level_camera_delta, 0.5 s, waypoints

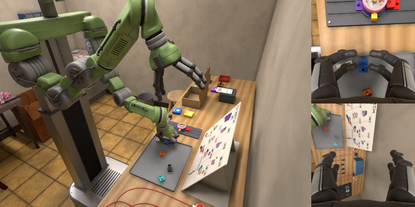R 65 262 497, 42 90 -9, 84 -42 -35, 126, tips 18 -74 147, 18 74 147, -18 74 147, -18 -74 147. L 38 728 763, 19 93 32, 85 0 -52, 26, tips 18 21 131, 18 -21 131, -18 -22 131, -18 21 131. Base. Camera 748, -3 53 85, 100 5 0

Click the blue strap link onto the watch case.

R500500500 L500502500500500500490t500495500i500506500m500506500r500494500 B500500500
